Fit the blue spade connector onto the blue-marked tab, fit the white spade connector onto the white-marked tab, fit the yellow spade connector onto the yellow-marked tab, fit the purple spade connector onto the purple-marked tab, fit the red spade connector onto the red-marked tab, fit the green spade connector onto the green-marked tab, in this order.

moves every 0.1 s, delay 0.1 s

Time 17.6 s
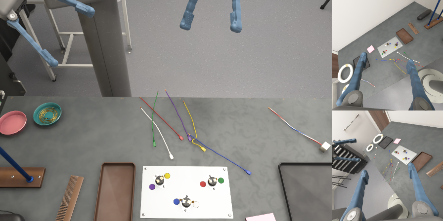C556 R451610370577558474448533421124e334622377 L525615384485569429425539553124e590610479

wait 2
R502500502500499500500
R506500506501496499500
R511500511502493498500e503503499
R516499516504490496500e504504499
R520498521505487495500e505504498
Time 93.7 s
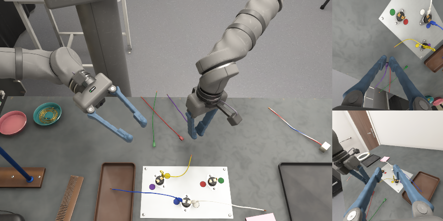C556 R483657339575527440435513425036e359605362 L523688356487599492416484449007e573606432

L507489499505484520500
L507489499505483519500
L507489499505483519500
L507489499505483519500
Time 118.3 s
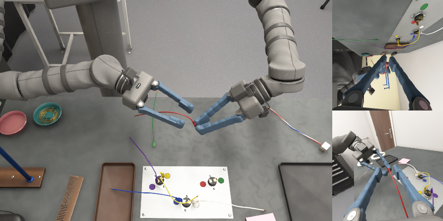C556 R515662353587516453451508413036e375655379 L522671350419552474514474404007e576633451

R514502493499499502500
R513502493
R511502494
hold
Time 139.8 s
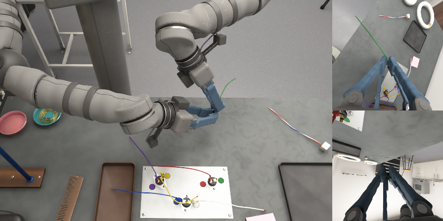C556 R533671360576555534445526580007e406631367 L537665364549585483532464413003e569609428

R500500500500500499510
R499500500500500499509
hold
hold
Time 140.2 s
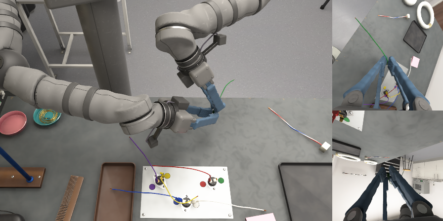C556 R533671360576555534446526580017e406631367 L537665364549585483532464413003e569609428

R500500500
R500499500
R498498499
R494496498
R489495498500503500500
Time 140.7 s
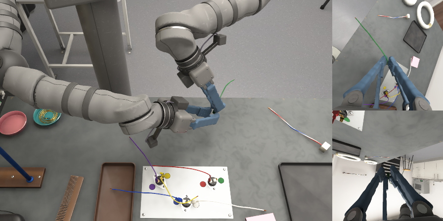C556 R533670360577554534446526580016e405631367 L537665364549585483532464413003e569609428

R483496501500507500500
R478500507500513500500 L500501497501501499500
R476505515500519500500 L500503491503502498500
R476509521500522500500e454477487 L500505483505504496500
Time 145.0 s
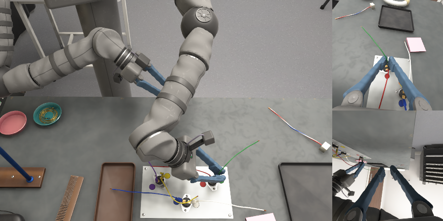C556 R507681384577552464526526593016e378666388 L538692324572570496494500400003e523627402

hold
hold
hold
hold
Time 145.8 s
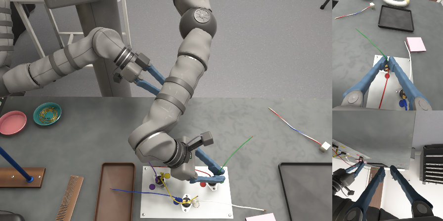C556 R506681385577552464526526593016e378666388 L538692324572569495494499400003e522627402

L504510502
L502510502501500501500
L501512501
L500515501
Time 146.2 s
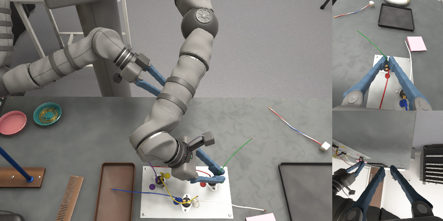C556 R506681384577552464526526593016e377666388 L538693324571570495494499400003e523628402

L500517501
L500517501
L499516501
L500510501
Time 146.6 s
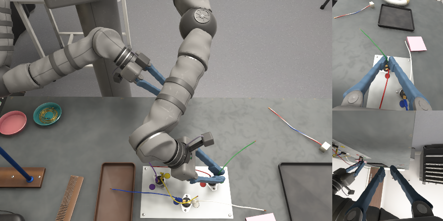C556 R507681385577552464526526593016e378666388 L538693324572570495494500400003e522628402

L500505501
L500501501
L501498501
L500496500
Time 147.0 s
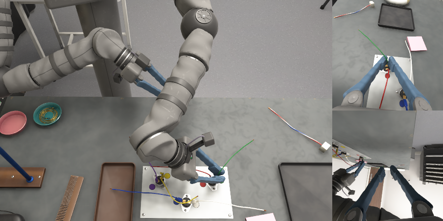C556 R507681384577553464526526593016e378666388 L538693324571570495494500400003e523628402

L500496500
hold
hold
hold
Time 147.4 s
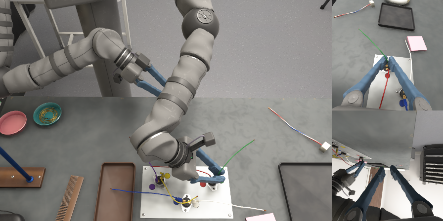C556 R507681384577553464526526593016e378666388 L538693324570571496494500400003e523628403

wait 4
L500496500500500500510
L500496500500500500509
hold
hold
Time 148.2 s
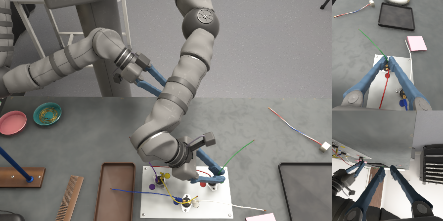C556 R507681384577553464526526593016e378666388 L538693324570571495494500400003e524627403

hold
hold
hold
L498498500
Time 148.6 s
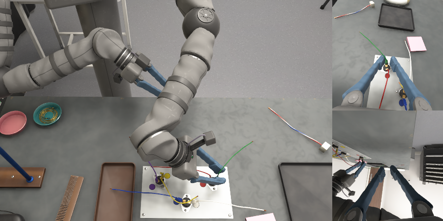C556 R507681384577553464526526593016e378666388 L538692324570571496494500400015e524627403

L496495500500500499535
L490487501
L483477501
L477464501
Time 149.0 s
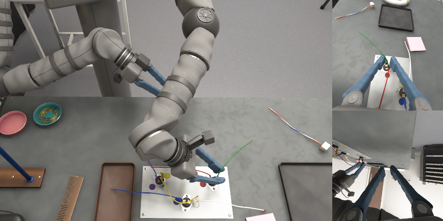C556 R507681384577553464526526593016e378666388 L537691324571571496494500400015e523627402

L473453501
L472443501
L474437501
L478441501e496466491
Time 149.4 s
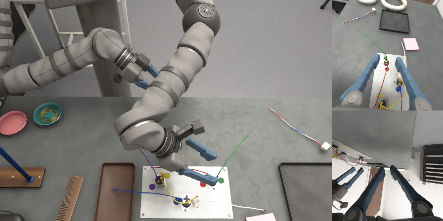C556 R507681384577553464526526593016e378666388 L530678325571570495494499400050e523622401

L483448501e497462492
L489463501e497467494
hold
hold
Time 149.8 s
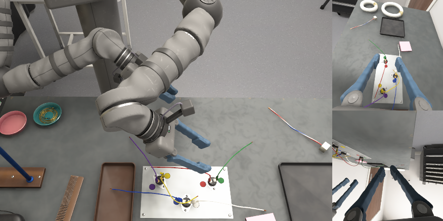C556 R507681384577553464526526593016e378666388 L524662325571570495493499400050e523612399

hold
hold
hold
hold
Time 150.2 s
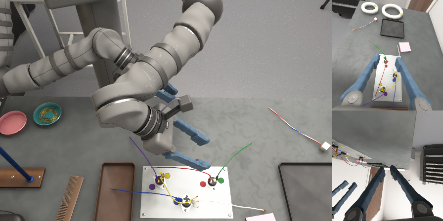C556 R507681384577553464526526593016e378666388 L523659325571570495494500400050e522610398

hold
hold
hold
hold
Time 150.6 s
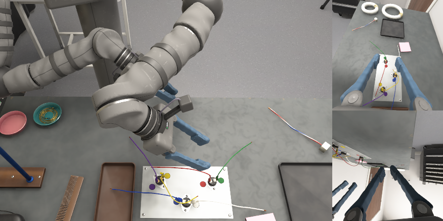C556 R507681384577553464526526593016e378666388 L523659325571570496494500400050e522610398

hold
hold
hold
hold
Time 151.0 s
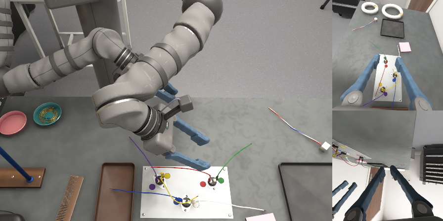C556 R507681384577553464526526593016e378666388 L523659325571570496494500400050e522610398

hold
hold
hold
hold
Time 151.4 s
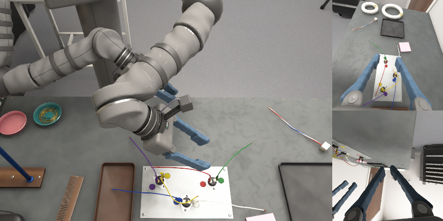C556 R507681384577553464526526593016e378666388 L523659325571570496494500400050e522610398

hold
hold
hold
hold
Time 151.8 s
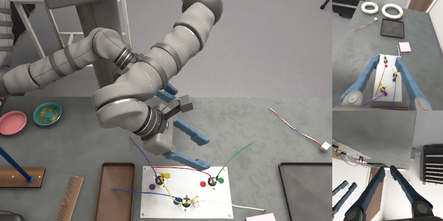C556 R507681384577553464526526593016e378666388 L523659325571570496494500400050e522610398

done
